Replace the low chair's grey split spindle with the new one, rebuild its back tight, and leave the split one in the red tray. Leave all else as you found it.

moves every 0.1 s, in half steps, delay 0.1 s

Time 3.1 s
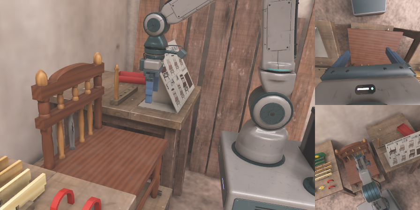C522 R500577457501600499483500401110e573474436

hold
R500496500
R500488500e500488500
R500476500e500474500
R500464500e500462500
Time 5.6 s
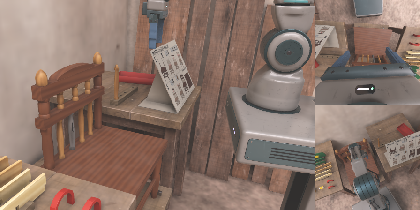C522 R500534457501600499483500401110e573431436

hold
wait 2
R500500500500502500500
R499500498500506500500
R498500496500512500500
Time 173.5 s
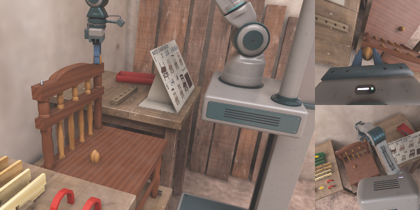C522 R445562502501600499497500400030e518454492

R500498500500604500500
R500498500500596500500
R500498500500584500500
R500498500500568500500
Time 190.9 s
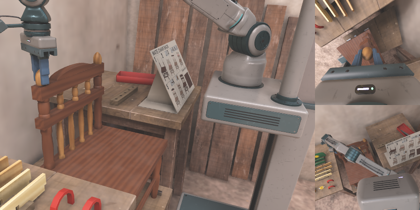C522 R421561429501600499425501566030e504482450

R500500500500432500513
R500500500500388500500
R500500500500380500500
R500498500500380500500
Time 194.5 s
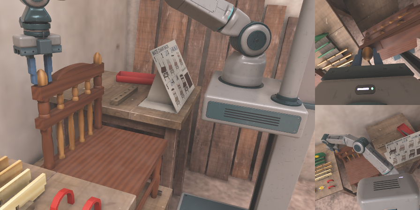C522 R421561429501600500574499567031e496486472

R500500500500620500500
R500500500500620500500
R500500500500620500500
R500500500502620499500
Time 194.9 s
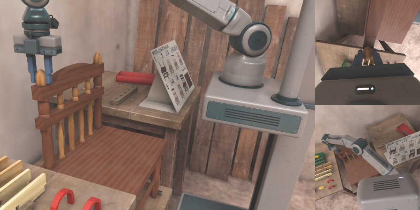C522 R421561429501600499599499483031e497484469

R500500500502620499500
R500500500500618500500
R500500500500618500500
R500500500500620500500
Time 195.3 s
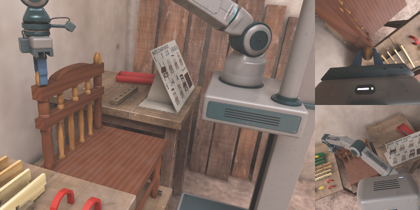C522 R421561429501600499549499413031e499482464

R500500500500620500500
R500500500500620500500
R500500500500620500500
R500500500500620500500
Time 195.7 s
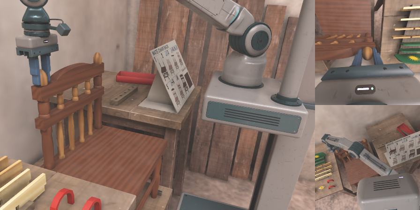C522 R421562429501600499462500407031e501481460

R500500500500618500500
R500500500502618499500
R501500502502620499500
R501500502500620500500
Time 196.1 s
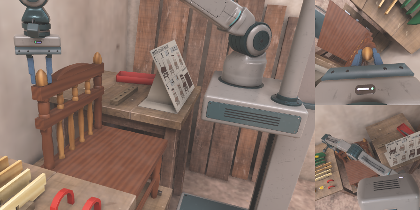C522 R421562429501600499404501471031e502481455

R501500502500620500500
R501500502500620500500
R501500502502620499500
R501500502502602499508
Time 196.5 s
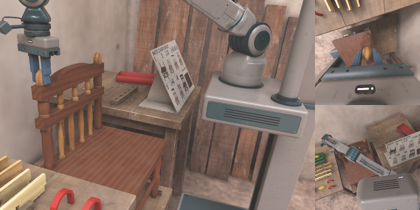C522 R421562429501600499418501557031e504482451

R500500500500520500500
R500500500500432500513
R500500500500388500500
R500500500500380500500
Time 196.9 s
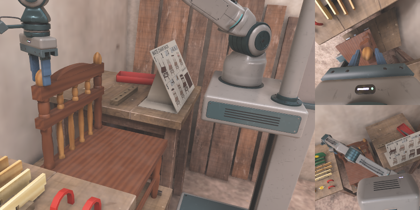C522 R421562429501600500416501554044e504482450

R501500502500380500500
R501498502500380500500
R500498500500380500500
R500500500500382500500e490500528
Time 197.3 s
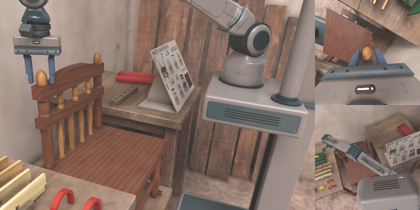C522 R421562429501600500403501478044e502481454

R500500500500382500500
R499500503499380498500
R500500500499380498500
R500500500500380500500
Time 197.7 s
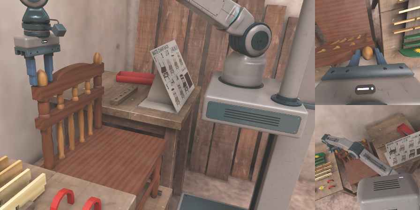C522 R421562429501600500467500406044e501482460

R501498502500382500500
R502498499500382500500
R500500500500380500500
R500500500500380500500
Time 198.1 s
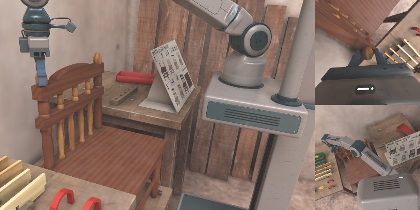C522 R421561429501600500553499415044e499482464

R501500502500380500500
R501500502500390500500
R500502500500432500500
R500500500500474500500
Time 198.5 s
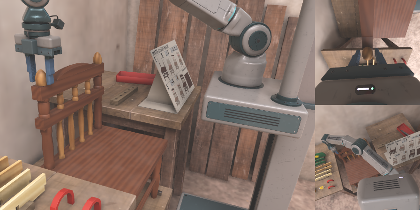C522 R421561429501600500598499481044e498483468

hold
hold
R500500500500546500460
R500500500500590500460
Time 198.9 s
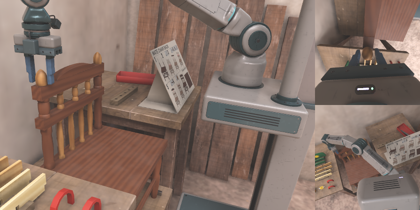C522 R421561429501600500599499487044e497484468

R500500500500606500465
R500498500500606500500
R500498500500606500500
R500498500500608500500
